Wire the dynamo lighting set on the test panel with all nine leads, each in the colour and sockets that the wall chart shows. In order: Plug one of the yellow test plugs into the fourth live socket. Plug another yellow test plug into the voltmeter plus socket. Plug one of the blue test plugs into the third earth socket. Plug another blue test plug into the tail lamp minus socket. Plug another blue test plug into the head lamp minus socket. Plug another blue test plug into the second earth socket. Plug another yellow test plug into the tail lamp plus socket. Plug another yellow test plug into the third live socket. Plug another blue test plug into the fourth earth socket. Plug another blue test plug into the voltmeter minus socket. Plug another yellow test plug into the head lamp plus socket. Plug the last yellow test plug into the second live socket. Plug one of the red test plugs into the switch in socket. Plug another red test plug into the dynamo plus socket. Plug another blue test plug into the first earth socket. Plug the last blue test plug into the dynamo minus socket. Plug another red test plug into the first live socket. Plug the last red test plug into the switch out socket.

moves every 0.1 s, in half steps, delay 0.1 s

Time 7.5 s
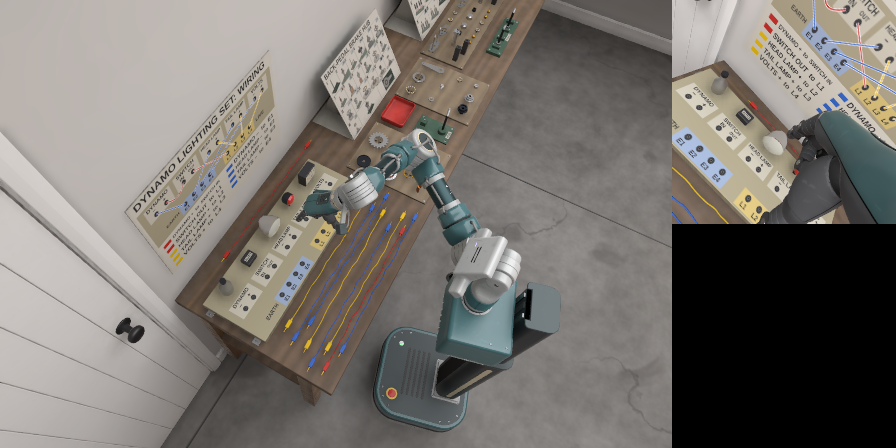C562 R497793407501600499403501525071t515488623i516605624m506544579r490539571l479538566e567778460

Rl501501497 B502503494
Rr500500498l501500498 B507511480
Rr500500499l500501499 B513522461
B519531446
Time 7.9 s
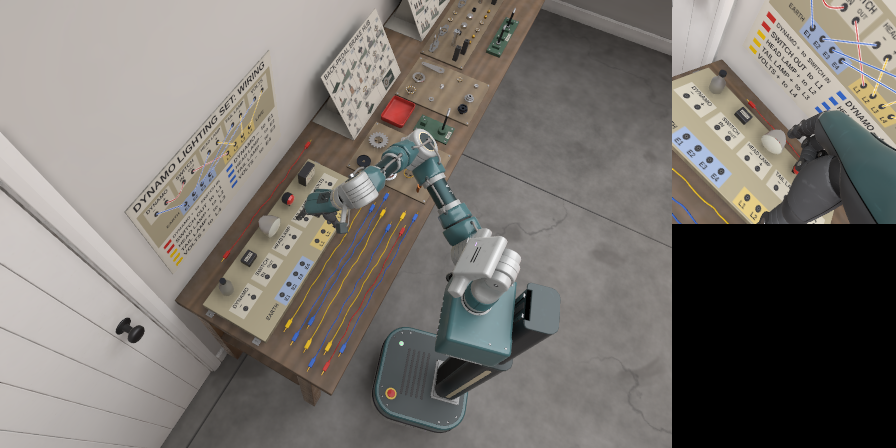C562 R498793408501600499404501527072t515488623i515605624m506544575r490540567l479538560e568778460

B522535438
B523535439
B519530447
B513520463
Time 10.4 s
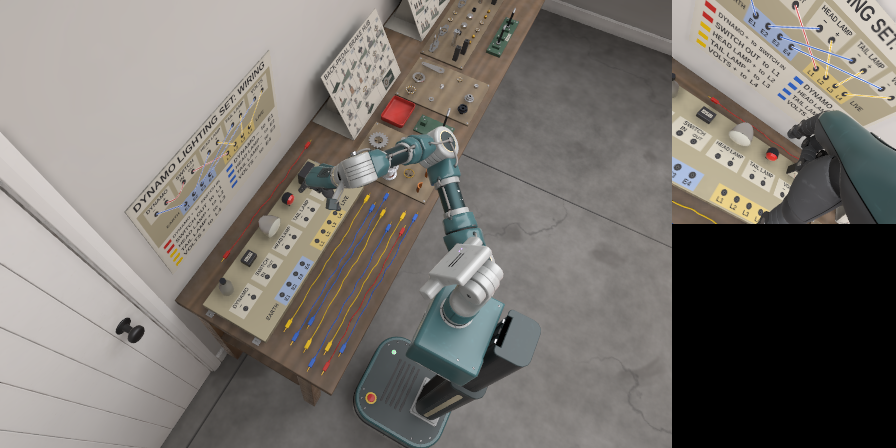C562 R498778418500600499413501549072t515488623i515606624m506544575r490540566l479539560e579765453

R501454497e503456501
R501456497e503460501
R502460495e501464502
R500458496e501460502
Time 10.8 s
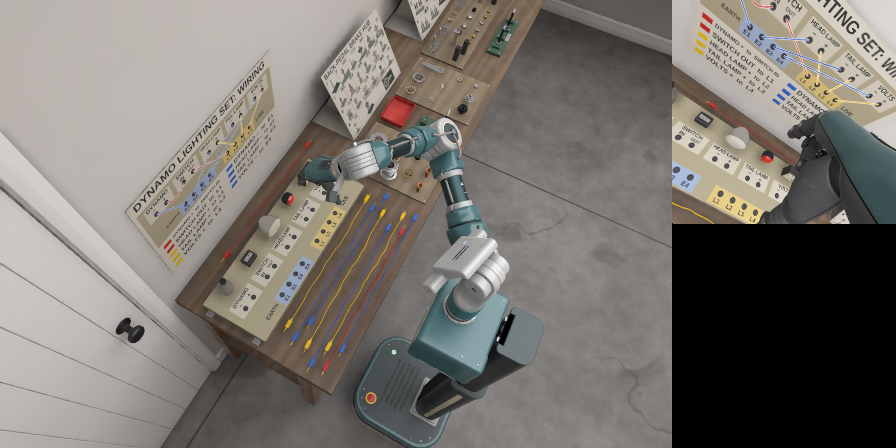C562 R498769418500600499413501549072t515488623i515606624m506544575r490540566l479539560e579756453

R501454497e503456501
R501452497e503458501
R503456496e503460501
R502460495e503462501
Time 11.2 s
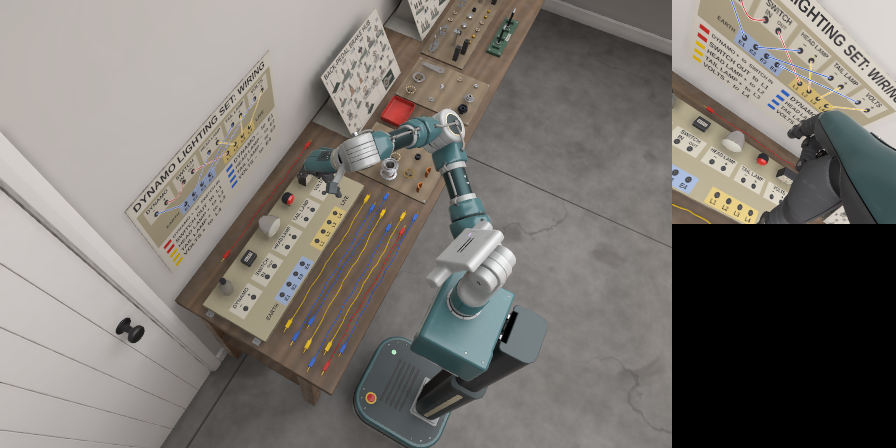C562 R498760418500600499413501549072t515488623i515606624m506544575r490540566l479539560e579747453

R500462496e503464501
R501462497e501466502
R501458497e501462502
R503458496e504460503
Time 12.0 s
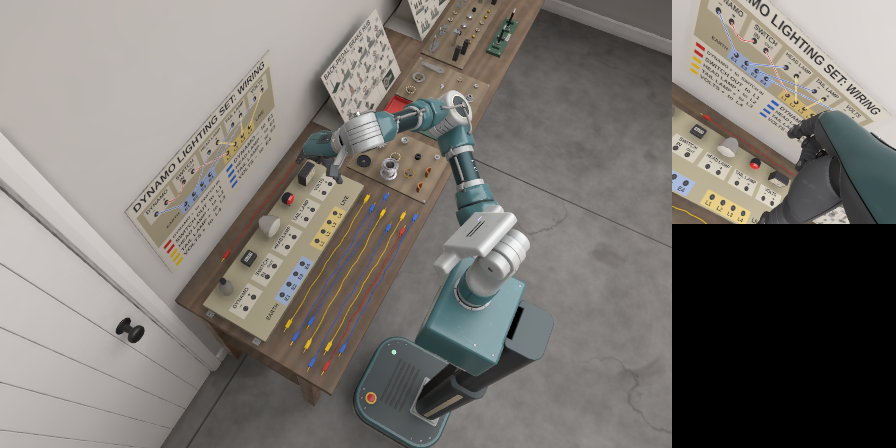C562 R498743418500600499413501549072t515488623i515606624m506544575r490540566l479539560e579730453

R501464497e504466503
R503470496e505468504
R503480496e505478504
hold
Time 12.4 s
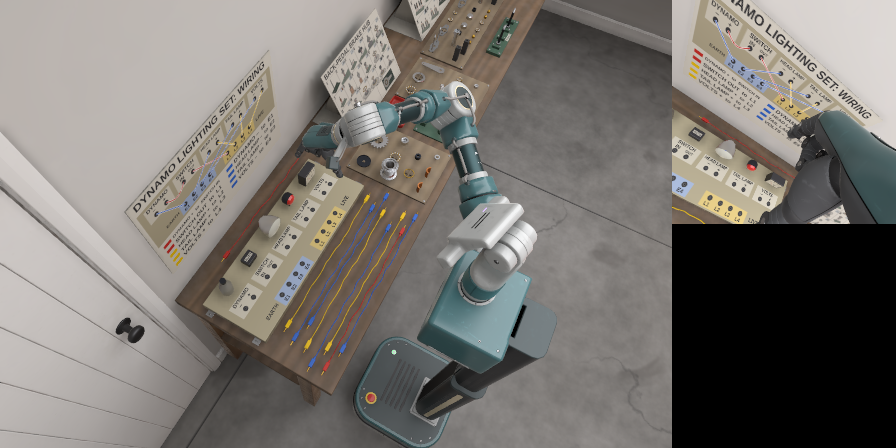C562 R498736418500600499413501549072t515488623i515606624m506544575r490540566l479539560e579723453

hold
R500498496
hold
hold
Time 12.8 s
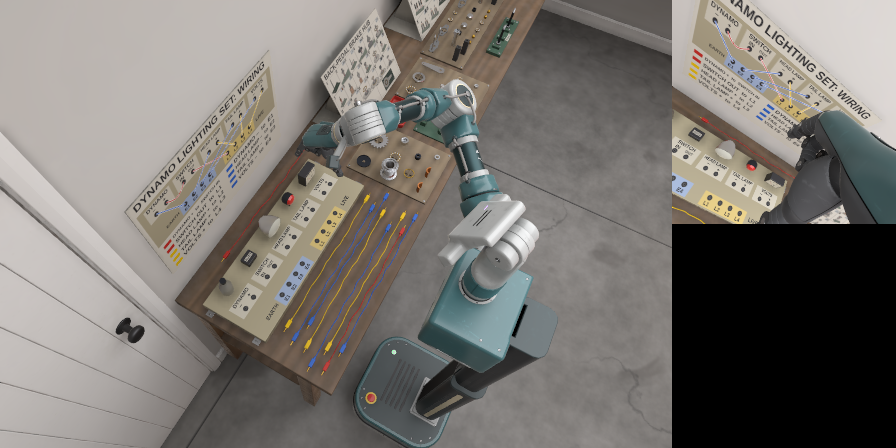C562 R498736418500600499413501549072t515488623i515606624m506544575r490540566l479539560e579722453

R499510482t500503501i500498501
R495528466497502502500t500508502i500492502
R489554444492504507500t500511501i500488501
R487576427486508512500t500512500i500489500
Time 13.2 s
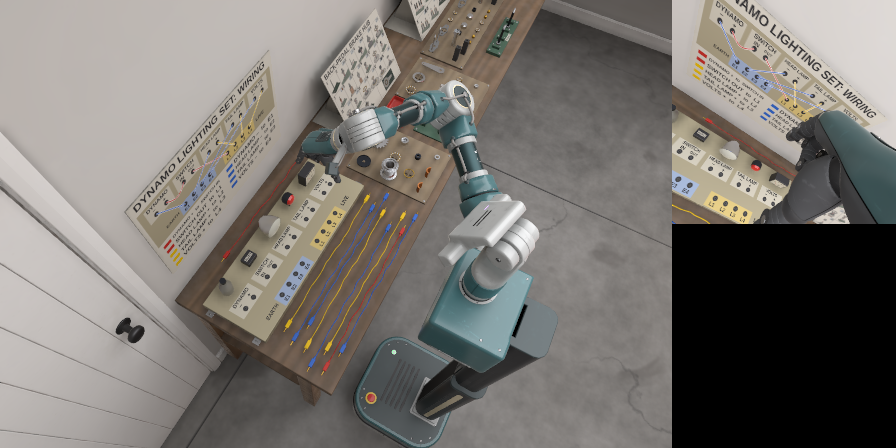C562 R497740414499600497413501550063t515493625i515598626m506544575r490540566l479539560e578722453

R487594416479510516500t500510500i500493499
R486602414475512516500t500511500i500492500e481550504
R487606416473514517500t500513500i500488500e477554499
R488608417473514517500t500511500i500489500e473562497
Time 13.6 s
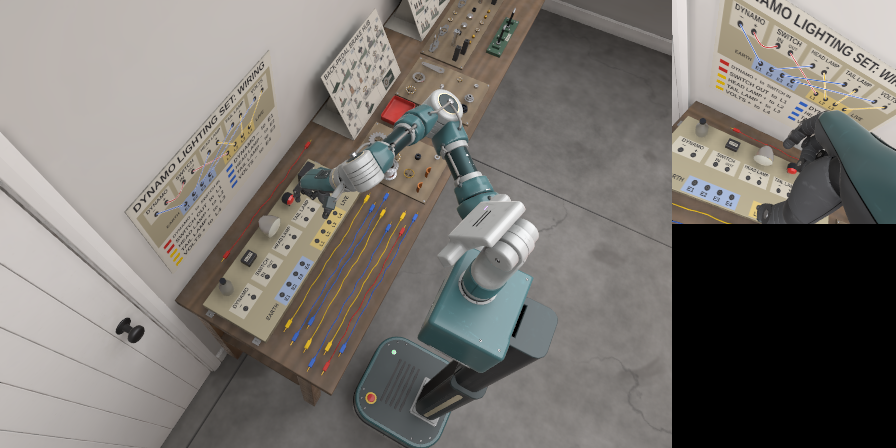C562 R493759398488598483417500556043t515507625i515587626m506544575r490540566l479539560e573731453

R489612419473514517500t500510500i500490500e468574492
R489614423475516516500t500509500i500488500
R489618426475518516500t500509500i500489500
R488620429475518516500t500508500i500494500e468598475
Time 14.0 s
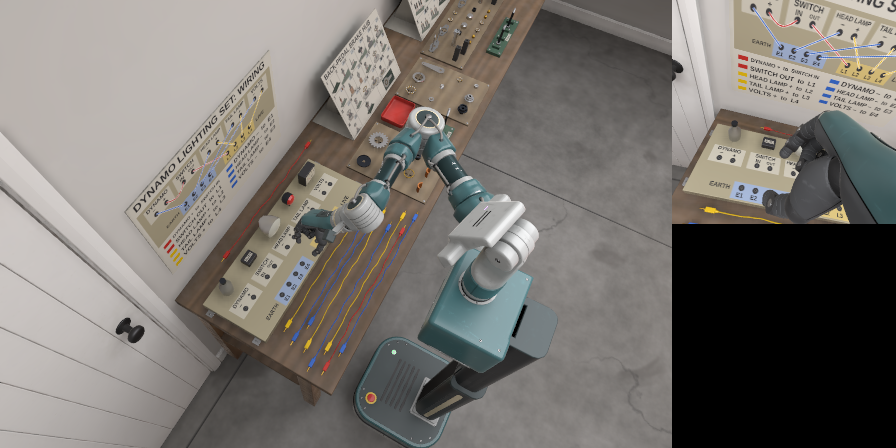C562 R490783382474591468424501565022t515520625i516572626m506544575r490540566l479539560e566745451

R490620432476518514500t500504500i500497500e473600467
R492622436477520513500t500500499i500497499e480610461
R492624440480524513500t500505498i500493498m500500499r500500499l500500499e483614450
R491626443484528511500t499502500i499499500m500500499e485612440
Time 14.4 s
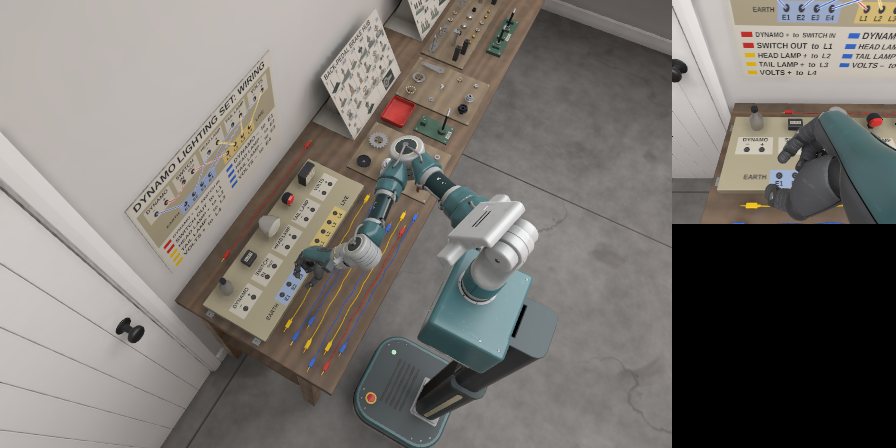C562 R487808368461582457434507574014t515525624i516566625m506544574r490540566l479539560e559767445

R491626448490530508500m501500500e481604428
R491628450499532503500t500499501m500500501e477596419
R490624457507532501500i500501500r500500501l500500501e476584412
R491614464511530499500e483574411
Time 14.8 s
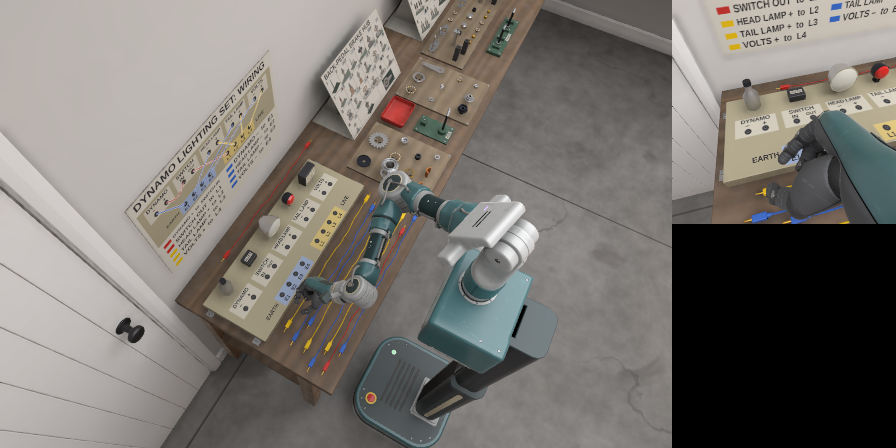C562 R485834358449578463451508587012t515527624i515566626m506543574r490540566l479539559e555789430

R493600474513526499500e500574418
R493584483513520499500e518570426
R495560491509512500500e524552448
R497538495504506500500e517530470
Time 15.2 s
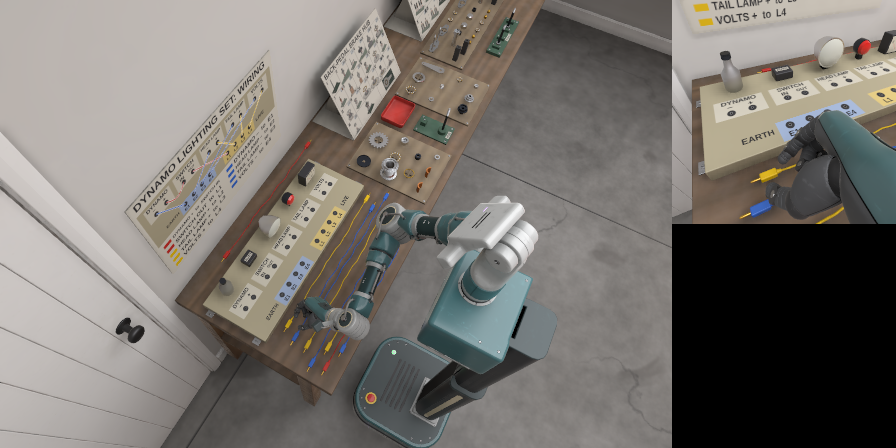C562 R483854354444581479466501594013t515527624i515566625m506544575r490540566l479539560e555804413

R497518499502502499500e508514489
Re503504496
hold
hold
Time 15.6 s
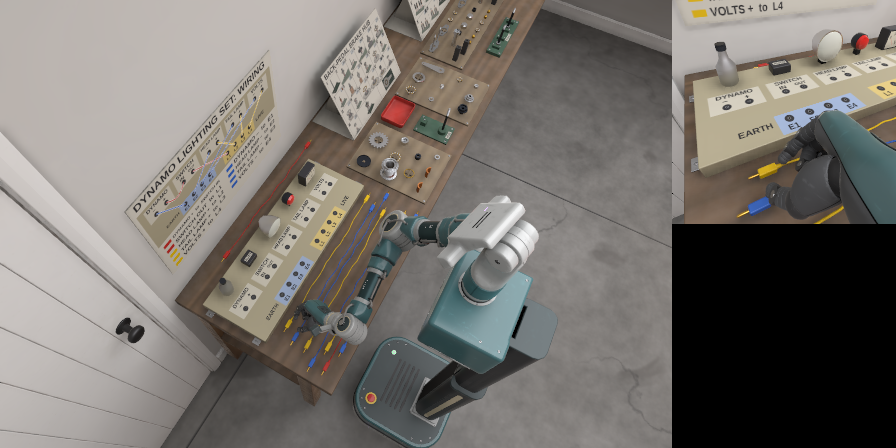C562 R482858354444581481468500595013t515527624i515566625m506544575r490540566l479539560e557808409

hold
hold
R502498495
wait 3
R499500498
R495502498
R490502499
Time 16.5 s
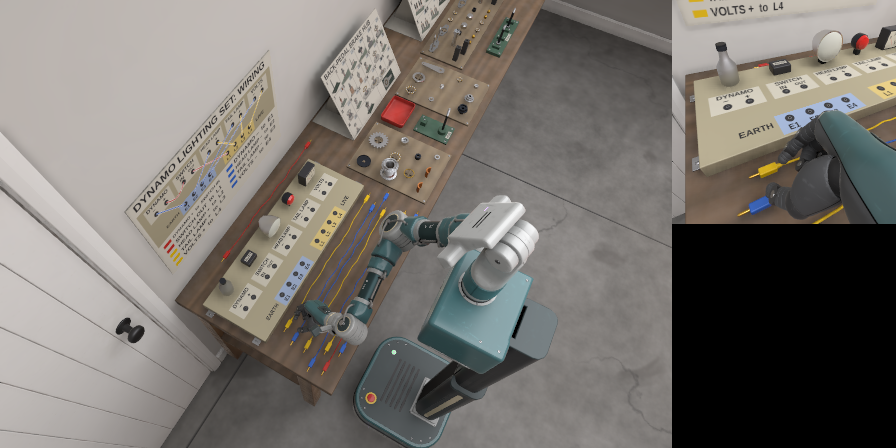C562 R482857354444581481468500595013t515527624i515566625m506544575r490540566l479539560e557808409

R487502498
R490502499500502500500
R490504499
R490504499
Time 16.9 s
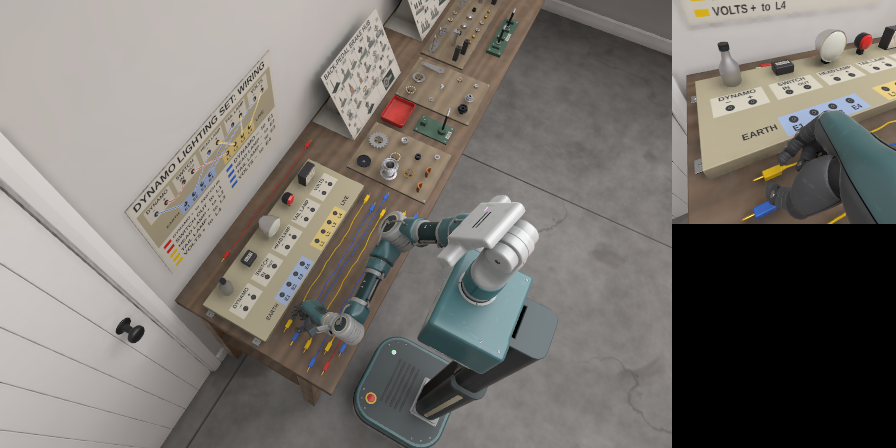C562 R480858354444581481468500595013t515527624i515566625m506544575r490540566l479539560e556808408

R490504499
R490504499
R488504500
R488502500
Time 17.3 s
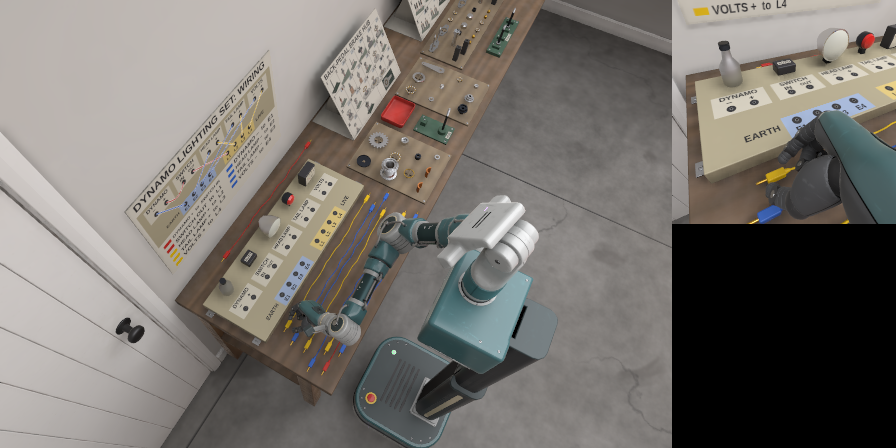C562 R478859354444581481469500595013t515527624i515566625m506544575r490540566l479539560e556808407

R490502499
R490502499500502500500
R490504499
R490504499
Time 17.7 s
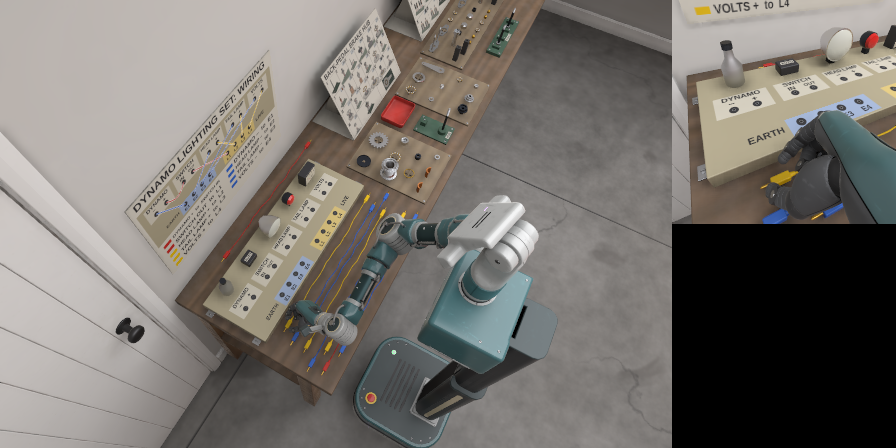C562 R475860354444581482469500595013t515527624i515566625m506544575r490540566l479539560e555808406

R493506499
R496508497
R501510497e495498498
R503512496
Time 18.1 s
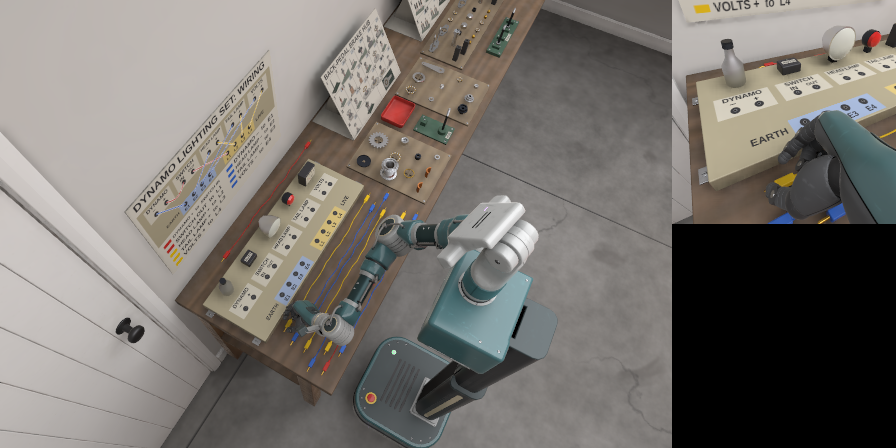C562 R473861355444581482469500595013t515527624i515566625m506544575r490540566l479539560e554808405

R501512497
R501512497
R501510497
R501512497
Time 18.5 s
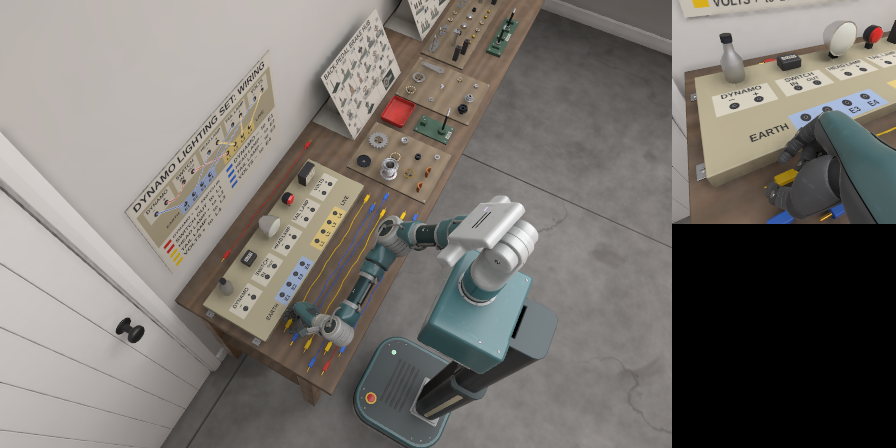C562 R473864354444581482469500595013t515527624i515566625m506544575r490540566l479539560e554808404

R502512499
R502512499
R502512499
R503510498500492500500
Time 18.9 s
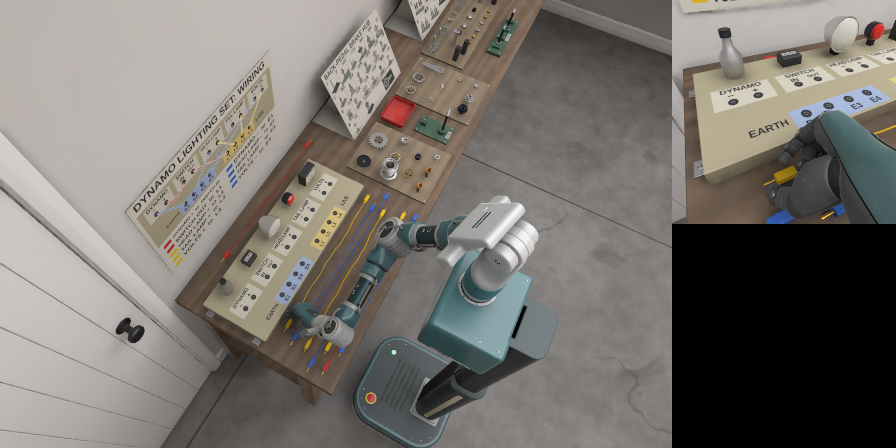C562 R473866355444581482469500595013t515527624i515566625m506544575r490540566l479539560e555809404

R508504498502476499500
R510500501502464499500e508478551
R511498503500460500500e507472558
R512500505500460500500e509470557
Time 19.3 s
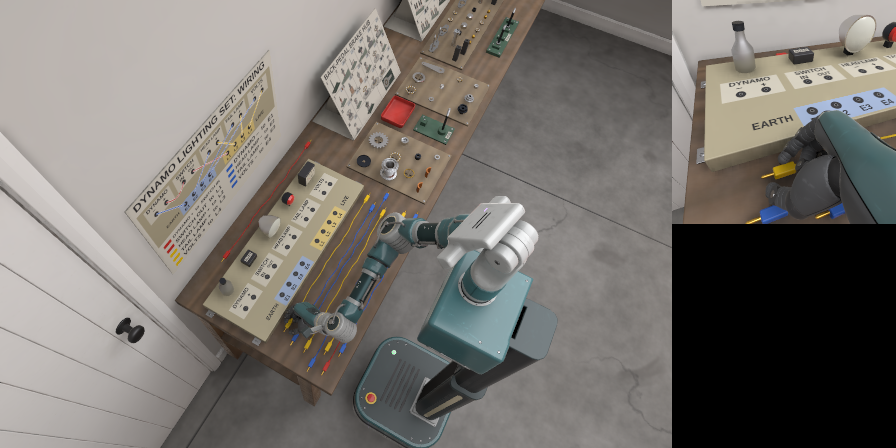C562 R475867354448581475456500590013t515527624i515566625m506544575r490540566l479539560e556807409

R511500503500458500500e509470552
R508500502500458500500e507468549
R508500502500460500500
R506500503500460500500
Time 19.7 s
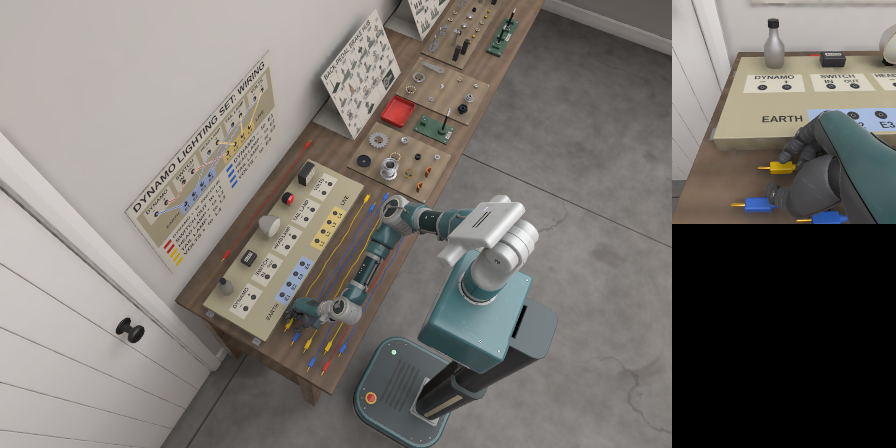C562 R477867355457581460432500573013t515527625i515566625m506544575r490540566l479539560e558801420

R506500503500458500500
R505502504500466500500e496466530
R501504502499482498500i499499500
R501500497500500500500
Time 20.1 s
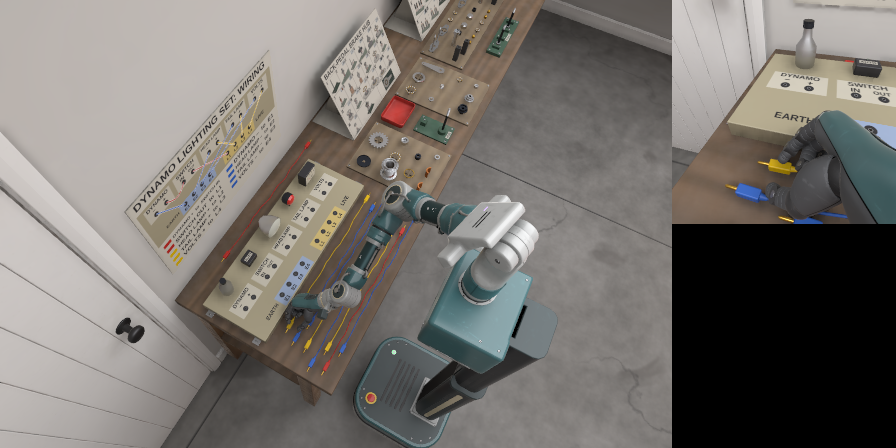C562 R478867356469581450415499552013t515527625i515567625m506544575r490540566l479539560e558795427

R503500496500502500500
R503500496
hold
hold
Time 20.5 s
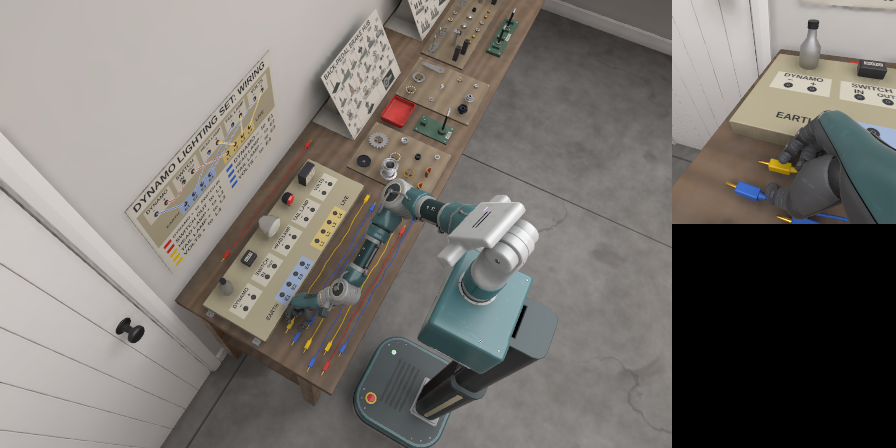C562 R478867356470581449414500551013t515527625i515567626m506544575r490540566l479539560e558794428

hold
R501500497502500499500
R501502497502498499500
hold
hold
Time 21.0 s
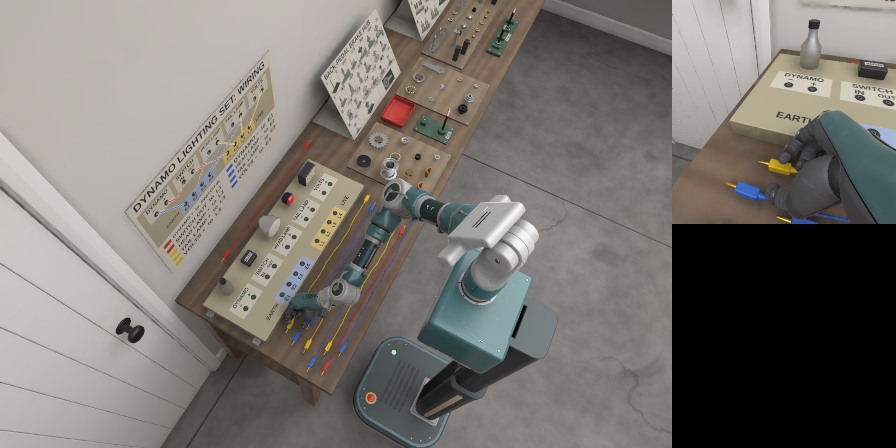C562 R478867356470581450414500550013t515527625i515566626m506544575r490540566l479539560e558794428

Ri500500499
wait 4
R502500499
R503498501t500503500i500502501
R504500503t500506500
hold
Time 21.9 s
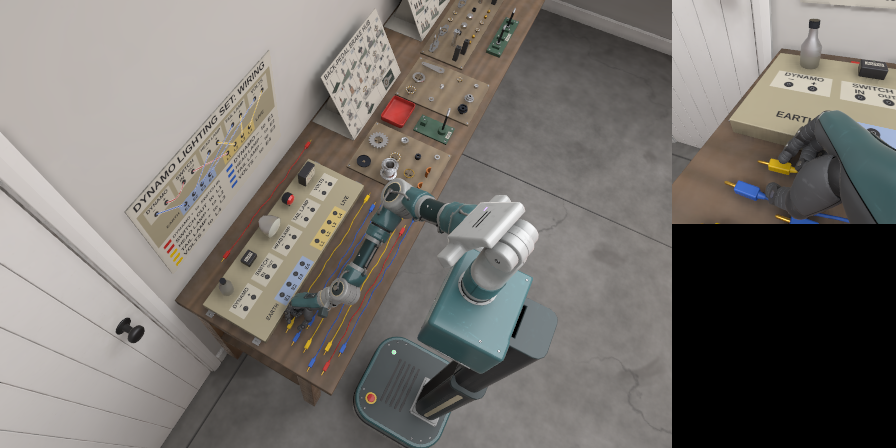C562 R478867356470581449413500550012t515528625i515567625m506544575r490540566l479539560e558794428

Rt500505500i500501500
Rt500505500
Rt500505500
Rt500505500
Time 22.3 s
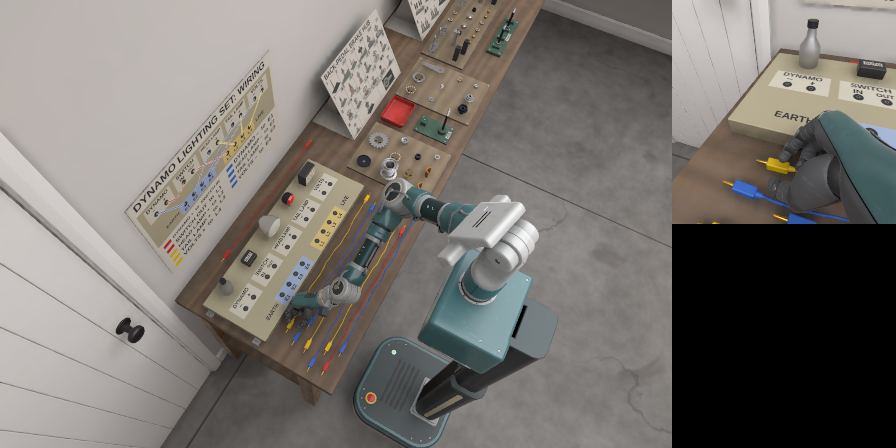C562 R479867356470581450413500550006t515534625i516568625m506544575r490540566l479539560e558793428

Rt500505500
Rt499505500
Rt500502500i499500500
Rt500505498i500494499m500500499r500500499l500500499
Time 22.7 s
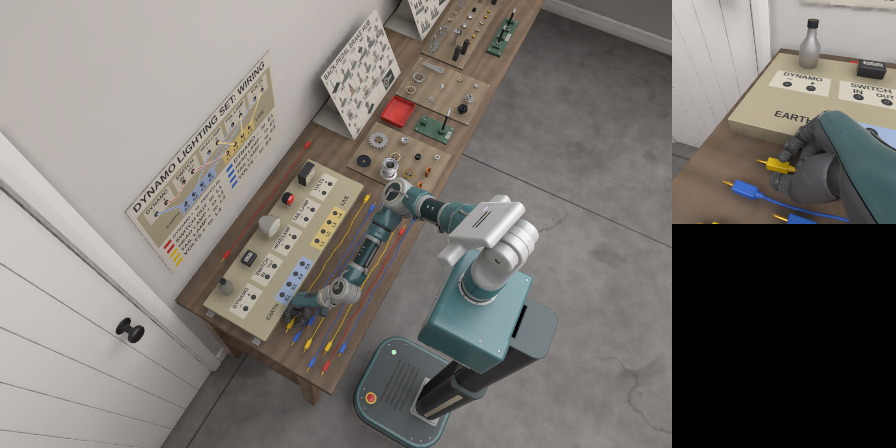C562 R479867356470581450413500550001t515540625i516568625m506544575r490540566l479539560e558793428

Rt501509496i501489497m500500497r500500497l501500497
Rt502513495i502485496
Rt501509496m500500497r500500497l501501497
Ri501493498m500500497r500500497l501500497
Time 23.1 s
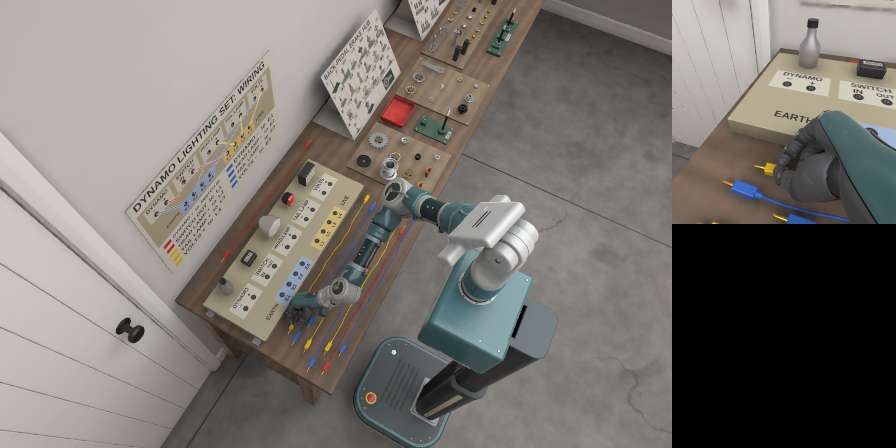C562 R479867357470581450413500550000t516548622i516560623m506544572r490540564l479539558e558794428

Rm500500497r500500497l500500498
Rm500500497r500500497l500500498
R501496497500502500500t501506498
R503488498500506500500t500498500i500497499m500500501r500500501l500500501
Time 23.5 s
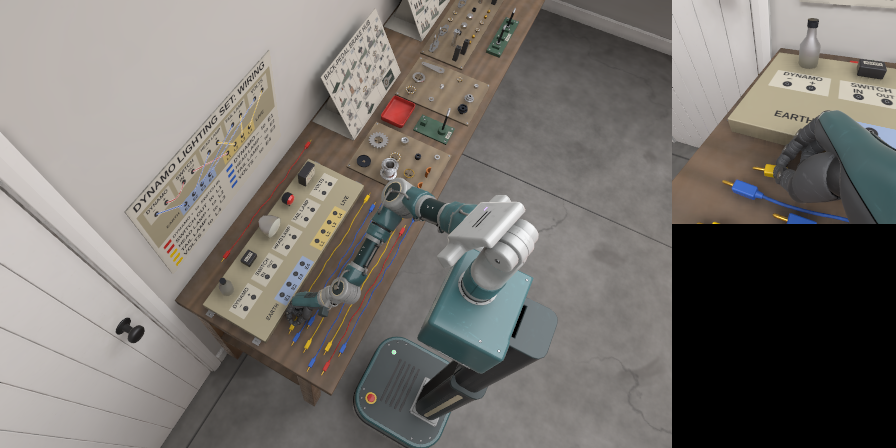C562 R479867356470581450413500550000t516548622i516560624m506544569r490540561l479539555e558794428

R504480500500510500500t500486502i499503501m500499504l500500504
R508476502500514500500t500480502i499507502m500498504r499501505l500499503
R511474503500518500500i499507502m500499503r500500505l500499503
R516476505500520500500t499491501m500500502r500501503l500500502
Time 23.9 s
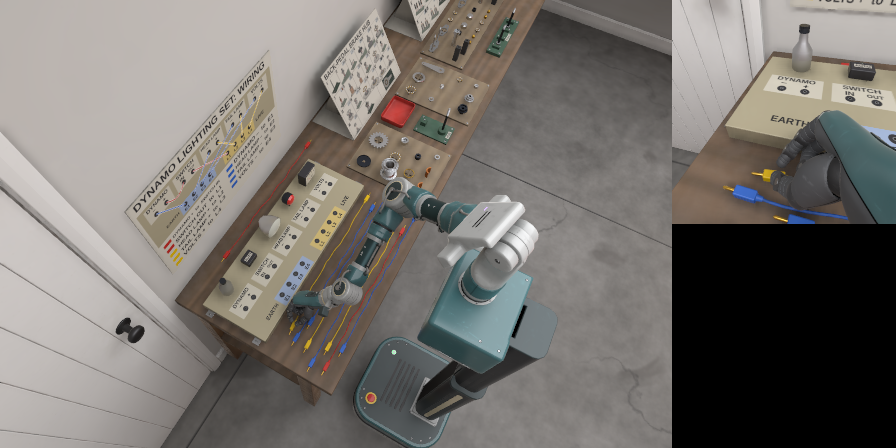C562 R479864357467581451417500556001t516536623i516562625m506542571r490540562l479539557e559794429

R517480506498518501500r500500502
R517488506498516501500m500501501
R512498505500512500500m500501501
R504500500
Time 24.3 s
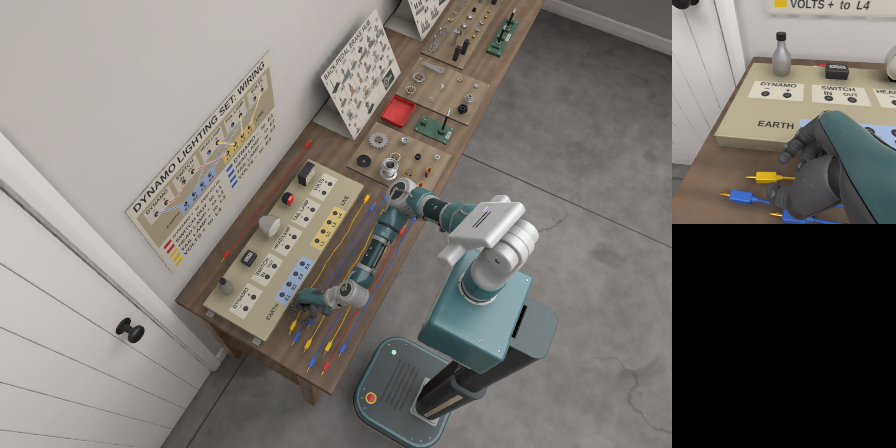C562 R483860359461581455425500566012t515527624i515566626m506543573r490540566l478539559e562795429

R501500497
hold
hold
R501500497500498500500
R497502495502490499500e490488506
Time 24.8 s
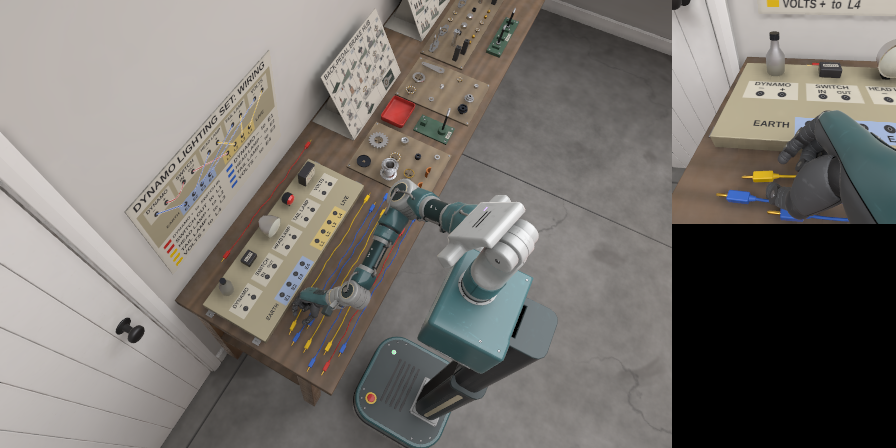C562 R483860359460581456427500568012t515527625i515566626m507543574r490540566l478539559e563796429

R493504495503484498500
R489504492503482498500
R491506491503482498500
R489504492505480497500
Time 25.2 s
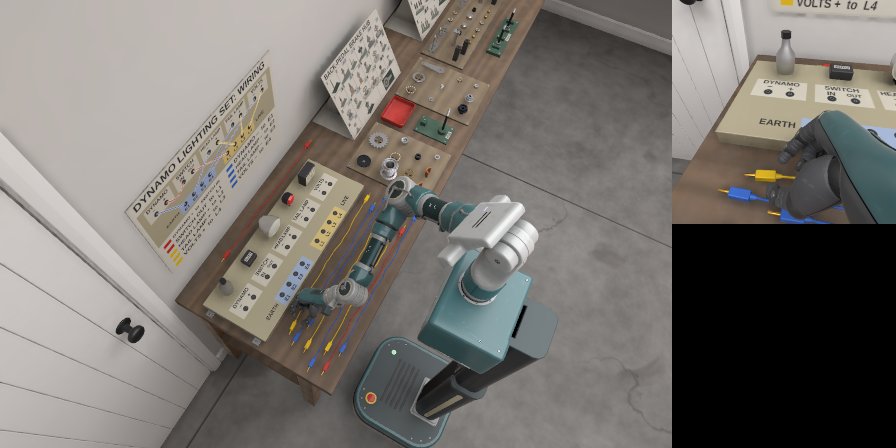C562 R482861359465582454421500561012t515527625i515566626m507543574r490540566l478539559e561794430

R490504494505480497500
R492504493503482498500
R492506493503482498500e480478502
R491504491503480498500
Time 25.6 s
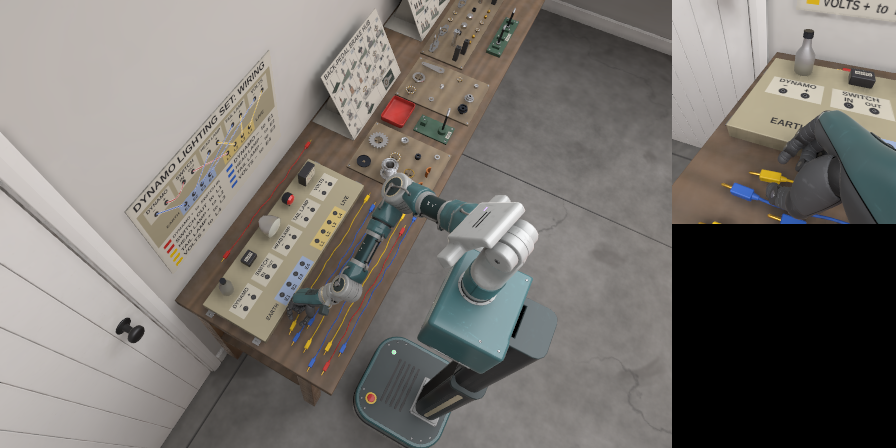C562 R480862357473584452413500550012t515527625i515566626m507543574r490540566l478539559e558791431

R492506493503484498500
R497510495
R500512496
R501512497500498500500
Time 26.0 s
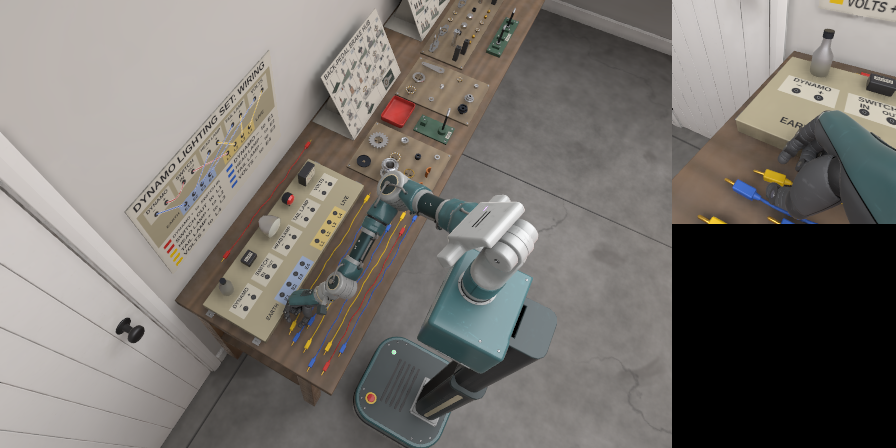C562 R479864357479585451408500540012t515527625i515566626m507543574r490540566l478539559e554787430

R501510497
R501512497
R501512497
R501512497
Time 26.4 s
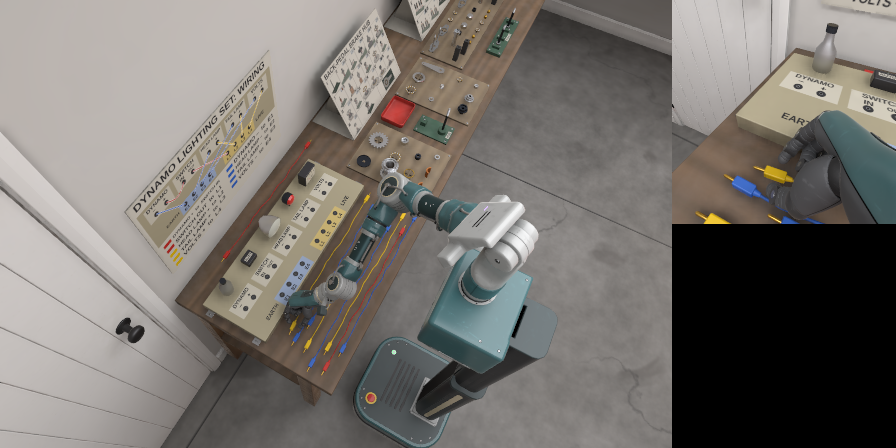C562 R479866356479585451408500539012t515527625i515566626m507543574r490540566l478539559e555789430

R501510497
R501512497
hold
hold
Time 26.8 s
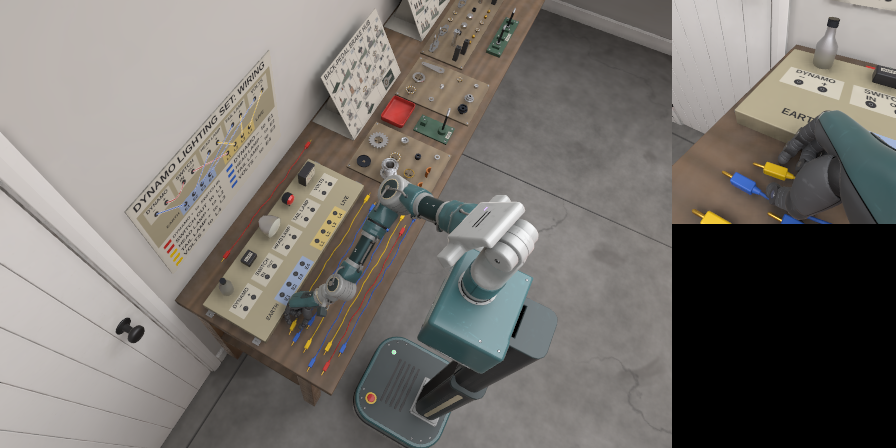C562 R478869356479585451408500540012t515527625i515566626m507543574r490540566l478539559e555791429

R501500497t501502500i500499500
Rt500506500i500495500
hold
Rt500505500i500494500
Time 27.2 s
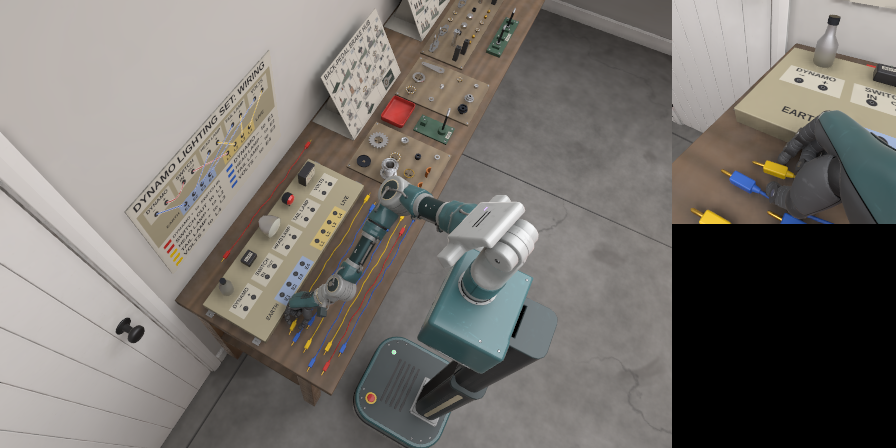C562 R479869356479585451408500540010t515529625i515565626m507543574r490540566l478539559e556791429

Rt500505500i501494500
Rt500505500i501494500
Rt500503500
Rt500505498i501494498r500500499
